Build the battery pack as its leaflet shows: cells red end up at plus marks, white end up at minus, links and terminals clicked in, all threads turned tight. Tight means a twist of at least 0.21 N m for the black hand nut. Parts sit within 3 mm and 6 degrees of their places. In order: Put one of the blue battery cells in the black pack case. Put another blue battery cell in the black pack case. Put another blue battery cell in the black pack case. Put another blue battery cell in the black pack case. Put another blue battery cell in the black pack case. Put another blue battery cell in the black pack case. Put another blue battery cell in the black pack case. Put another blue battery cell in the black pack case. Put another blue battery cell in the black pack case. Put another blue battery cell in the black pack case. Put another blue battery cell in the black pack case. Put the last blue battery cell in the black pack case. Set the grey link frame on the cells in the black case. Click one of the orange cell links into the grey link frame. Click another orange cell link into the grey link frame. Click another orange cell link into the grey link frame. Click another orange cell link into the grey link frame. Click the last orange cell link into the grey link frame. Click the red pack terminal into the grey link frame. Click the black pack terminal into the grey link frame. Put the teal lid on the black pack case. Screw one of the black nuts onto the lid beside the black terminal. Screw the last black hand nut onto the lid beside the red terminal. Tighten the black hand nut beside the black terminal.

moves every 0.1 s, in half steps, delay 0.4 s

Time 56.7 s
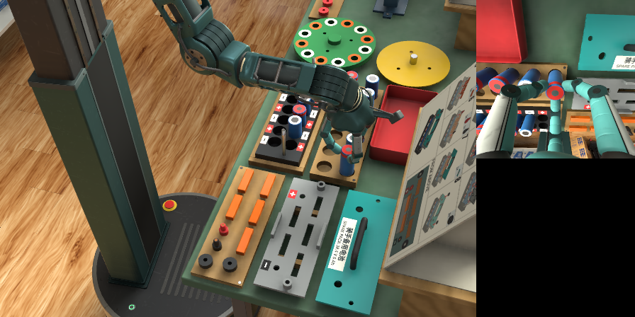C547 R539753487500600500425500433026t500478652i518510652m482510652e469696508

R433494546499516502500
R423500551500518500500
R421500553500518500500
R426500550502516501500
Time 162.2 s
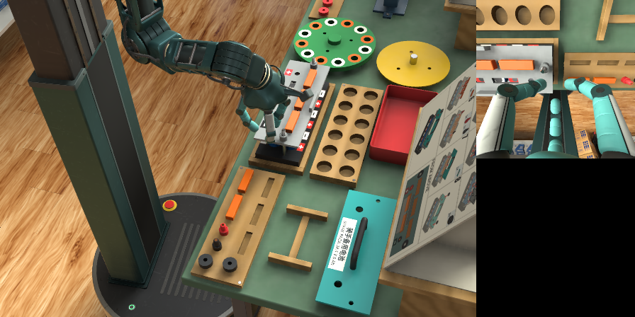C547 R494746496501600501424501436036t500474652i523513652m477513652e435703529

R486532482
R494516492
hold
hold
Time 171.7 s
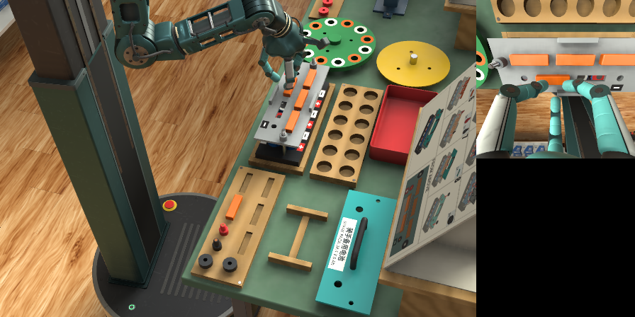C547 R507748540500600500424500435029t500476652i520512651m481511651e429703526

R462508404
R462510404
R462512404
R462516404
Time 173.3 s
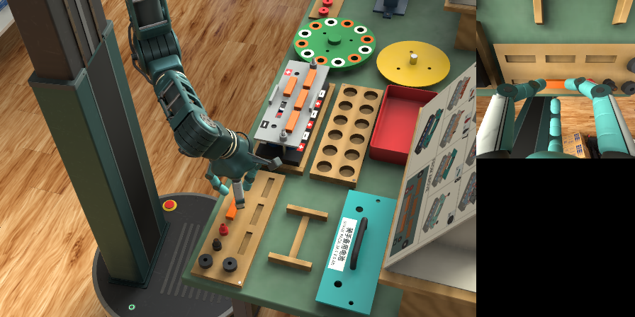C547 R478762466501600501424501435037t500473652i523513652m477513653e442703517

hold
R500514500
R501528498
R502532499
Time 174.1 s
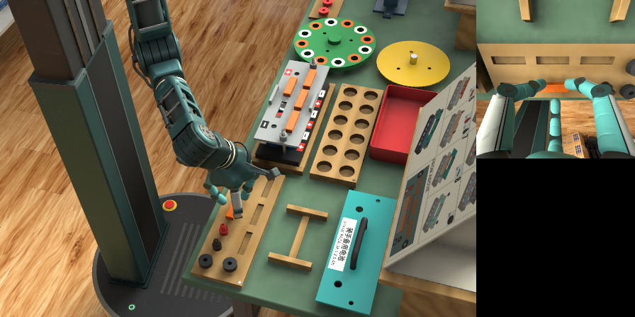C547 R477767464500600500424500435037t500473652i523513652m477513653e442703515

Rt500507500i496498500m504498500
Rt500509500
Rt500504500i496498500m504498500
Rt500504500i496498500m504498500
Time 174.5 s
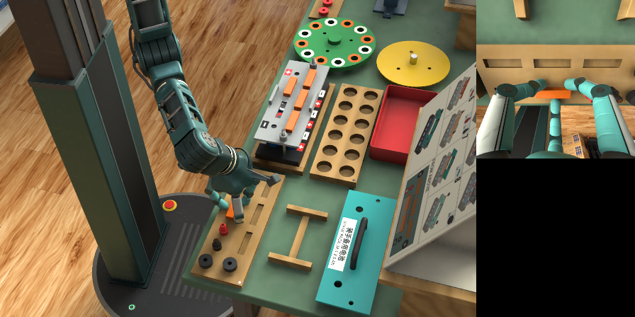C547 R477770464500600500424500435036t500473652i523513652m477513652e442702514

Rt500499500i496498500m504498500
Rt500502499i498499499m502499499
R502504501t500505498i495497497m506496497
Rt500508496i492495495m510494495
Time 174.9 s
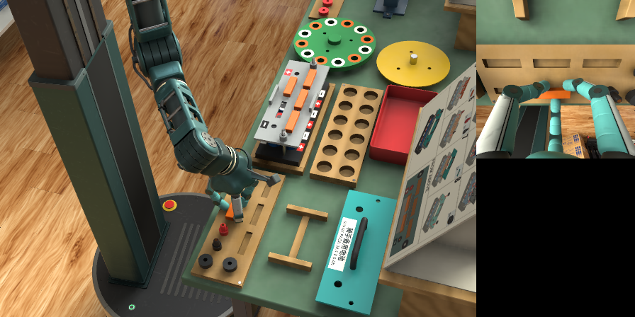C547 R477770464500600500424500435027t500480652i519511652m480512652e442702514

Rt500508497i492495496m511493495
R502498501
R502482501i493496497
R503466503
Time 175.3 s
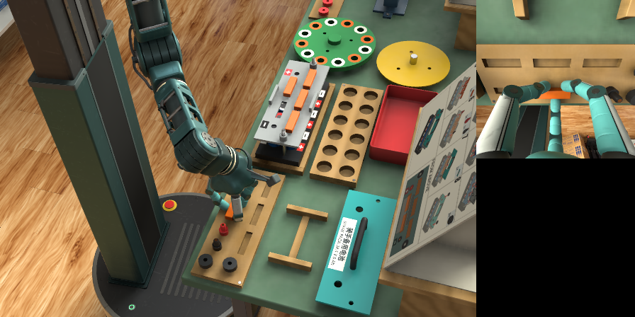C547 R477770464500600500424500435023t500482652i516509651m481511652e442702514

R509458519
R516456538i494497497
R527456559
R537454575501500502500
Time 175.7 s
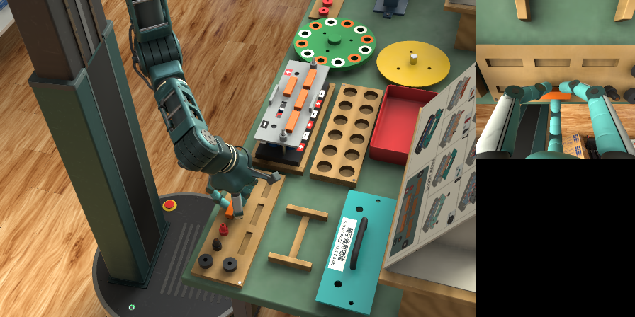C547 R477768464500600500424500435019t500484651i514508650m481511652e442703515

R541454582
R541454582
R543460585
R544468587502500501500
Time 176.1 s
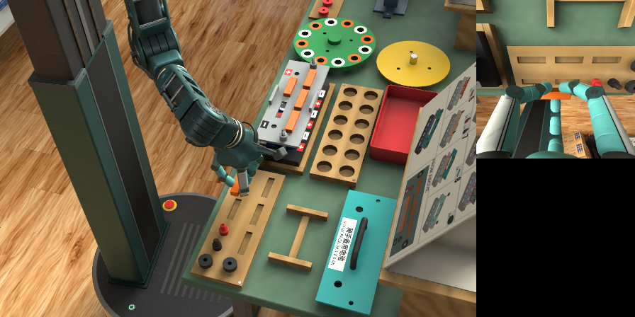C547 R482758474500600500424500435019t500484651i513508650m481511652e441703521

R546478590
R547486592
R547492592504500499500
R544498587
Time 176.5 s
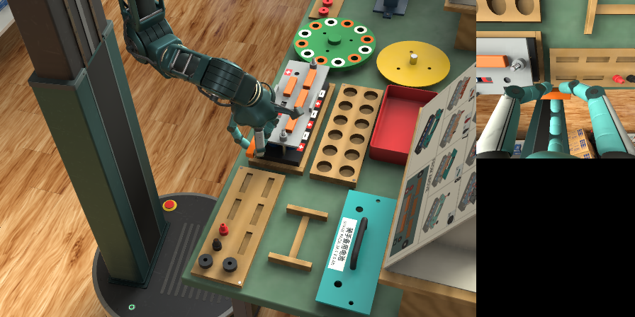C547 R491749492498600500424499435019t500484651i513508650m481511652e436703529

R536502570502502501500
R529508554
R517520530
R507526512
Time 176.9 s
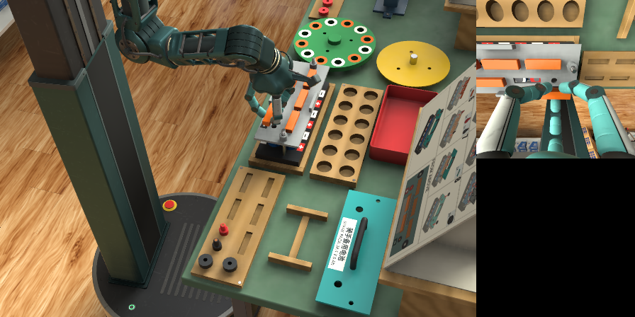C547 R501746512497600501424499435019t500484651i513508650m481511652e432703530

R501520502
hold
hold
hold
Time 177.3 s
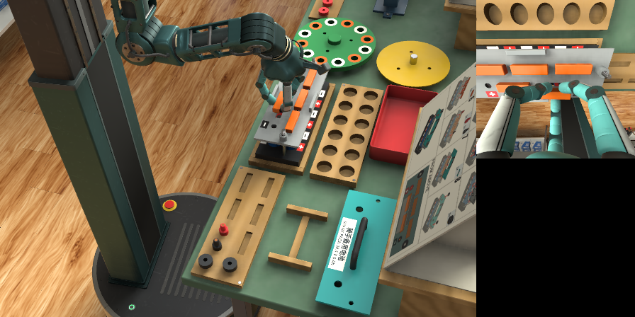C547 R506749522497600501423498436019t500484651i513508650m481511652e432703528

R501500498504498499500
R501502498506496500500
R501504498
R501504498
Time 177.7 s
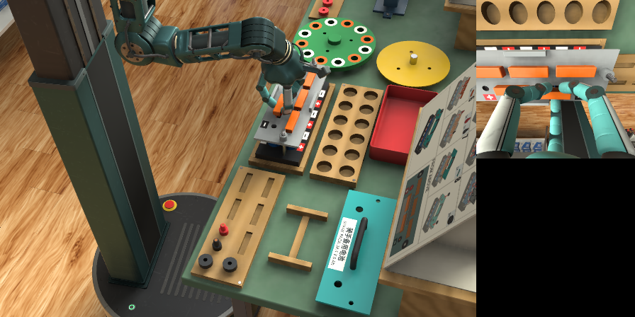C547 R506751522497600501423499436019t500484651i513508650m481511652e431703528

R500504500
R502506501
R500506500
R500504500
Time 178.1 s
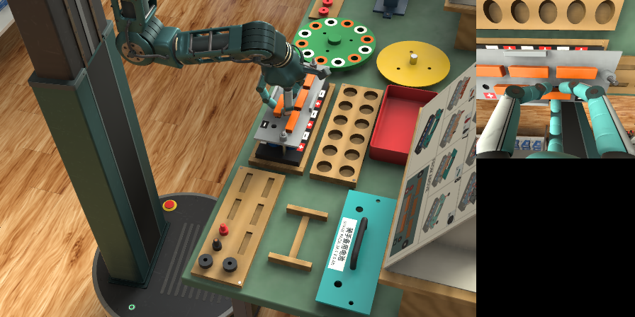C547 R506751522497600504424501435019t500484651i513508650m481511652e432703528

R500504500
R500504500
hold
hold
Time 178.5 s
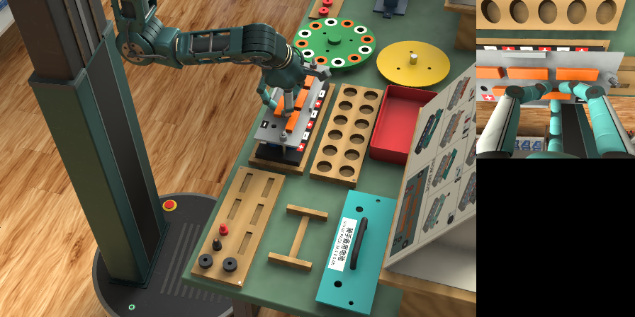C547 R506752522497600504424501435019t500484651i513508650m481511652e432703528

Rt500503498i496498498m510494496
Rt500498500i501500500m505497498
Rt500492501i506504502m499500500
Rt500491502i508505503m497501501
Rt500491502i509505503
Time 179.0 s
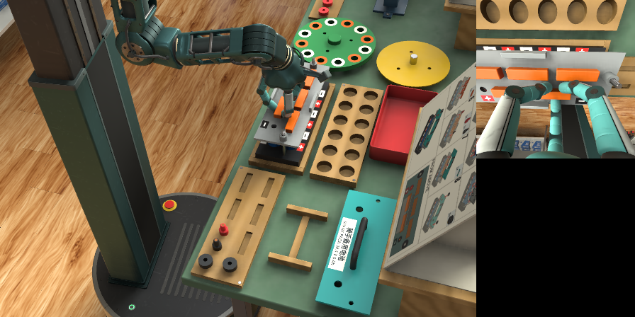C547 R506753522497600504424501435019t500484651i513508650m481511652e432703528

Rt500496501i507504502m498501500
R500498500i507504502
R501488498i507504502
R501482498i506503501
R499480502i501501500
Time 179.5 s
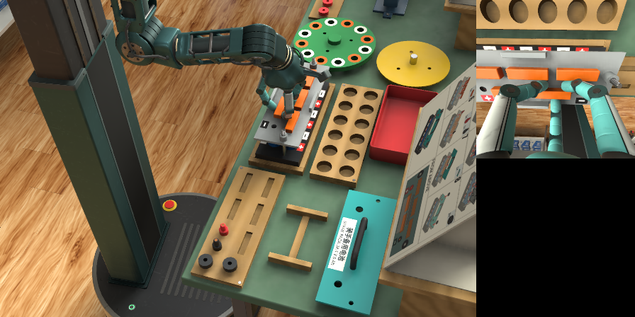C547 R506753522497600504424501435030t500476652i518510651m479512653e432703528

R492482508498500499500i498499499
R482488514493500496500i497498499
R479498515493500494500
R484506512
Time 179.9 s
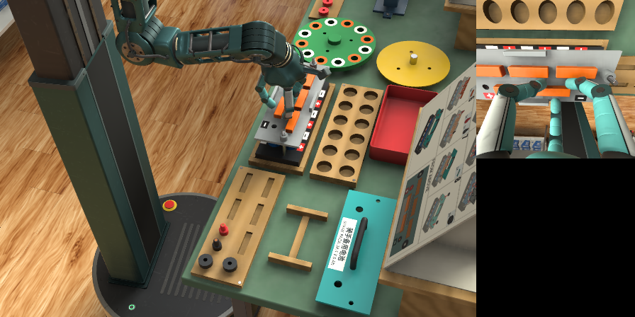C547 R506750522497600504424501435037t500474653i525515653m478513652e432703528

R492512506
R498518501
R500518500
R500522500
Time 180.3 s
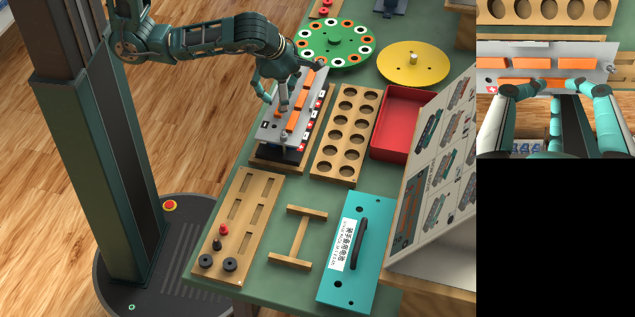C547 R503748524500600501424500435036t500474653i523513652m478513652e427703529

R500526500t500501500m501499500
Rt500504499i496498499m505497498
R498518499t500507498i492495498m509495496
R498506499t500508497i490494497m510494495
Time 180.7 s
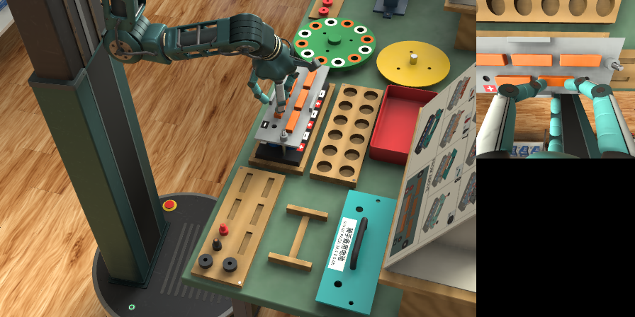C547 R502750525501600501424501435035t500475652i522513651m478513652e425702530

R497496495t500507498i492496498m506496497
R494484490t500501500i500500501m499501501
R490480476t500493503i507504503m491505504
R479488455t500491503i509505503m490506504
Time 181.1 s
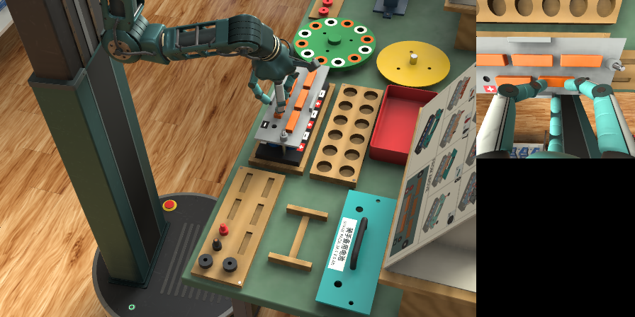C547 R502750525502600501424502435030t500476651i521512651m482511651e425702530

R471496432i507504502
R466504414
R462510404
R459516401
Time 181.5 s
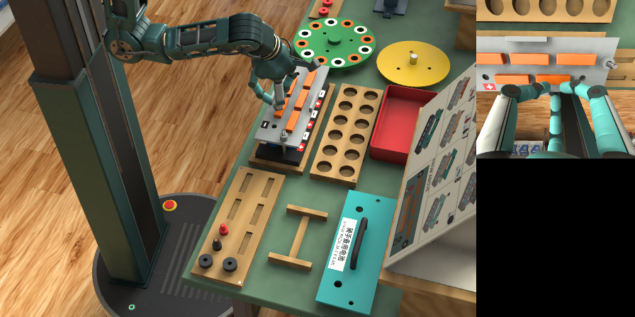C547 R501748523500600501424501435021t500480650i516509650m485509650e425702530

R459522401t500505500i497498500m503498500
R459522401
R459522401t500505500
R459522401t500504500i496498500m504498500
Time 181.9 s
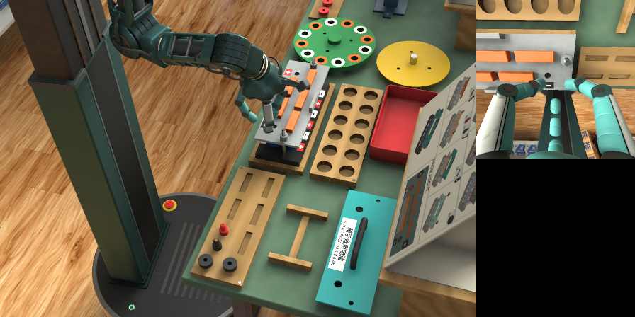C547 R494748505501600501424501435036t500473652i523513652m478513652e429703533

R459524401t500502499i498499499m502499499
R459522401t500506498i494496498m507496498
R460522404498502501500t500501500i500500501m500500501
R463520409t500503499i497498499m503498499
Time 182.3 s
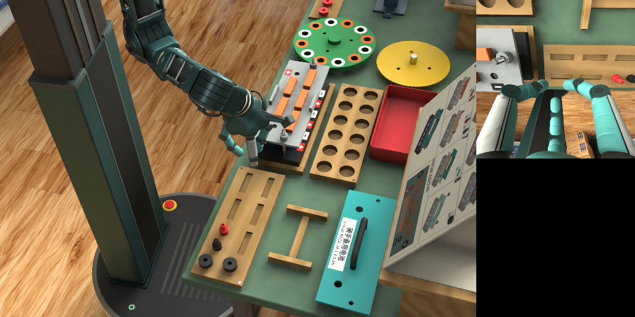C547 R485753484501600501424502435029t500478652i520512652m480511652e437703528

R469518425t500498501i501501501m498501501
R480514447
R488508470
hold
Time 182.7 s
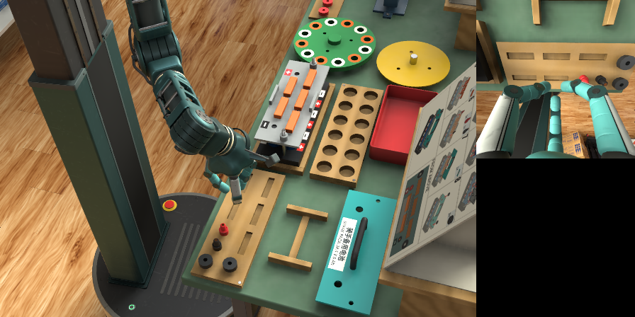C547 R476758463501600501424501435019t500483651i516509651m485509651e442702514

hold
hold
hold
R500514500
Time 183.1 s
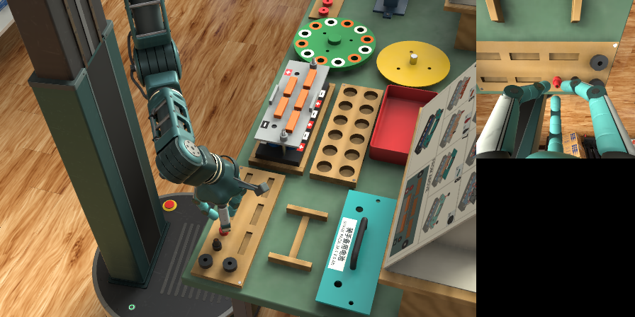C547 R471761451501600501424501435022t500481652i517510652m483510652e443700503

R498528499499500502500
R498532499
R498528499
R499516502
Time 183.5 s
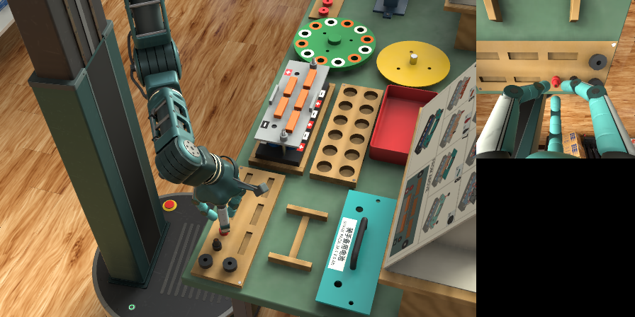C547 R471761451500600500424500435022t500481652i517510652m483510652e443700504

hold
R500500500
Rt500502500i499499500m501499500
R500500500t500504500i497498500m503498500
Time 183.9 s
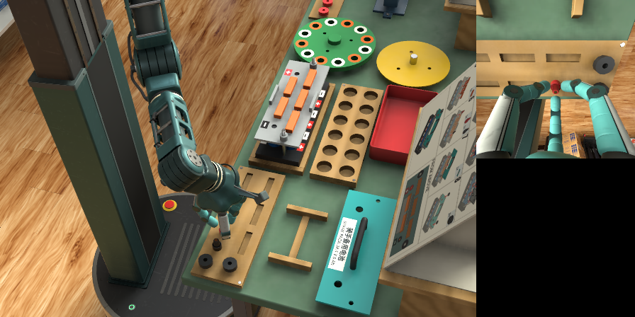C547 R470767451499600500424500435022t500481652i517510652m483510652e443700503

Rt500504500
Rt500504500i497498500m503498500
Rt500504500i497498500m503498500
Rt500504500i497498500m503498500
Rt500504500i497498500m504498500
